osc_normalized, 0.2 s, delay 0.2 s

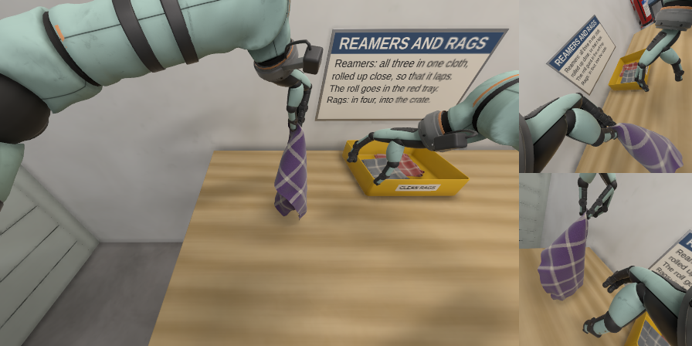R 487 -224 243, -2 26 -96, 92 37 8, 60, tips 13 3 104, 18 76 105, 3 75 105. L 526 -74 326, -3 -6 -100, -81 58 -1, 0, tips 13 -31 105, 19 -41 105, 3 -43 102. Base. Head 0 30. Camera 173 -2 490, 77 0 -64, 0 -100 0

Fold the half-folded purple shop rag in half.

[-0.037, 0.001, -0.018, 0.016, -0.051, 0.072, -0.49, 0.000, 0.000, 0.000, 0.000, 0.000, 0.000, 0.000, 0.000, 0.000, 0.019, -0.001, 0.022, 0.000, -0.011, -0.171, 1.00, 0.000, 0.000, 0.000, 0.000, 0.000, 0.000, 0.000, 0.000, 0.000, 0.000, 0.000, 0.000, 0.000, 0.000]
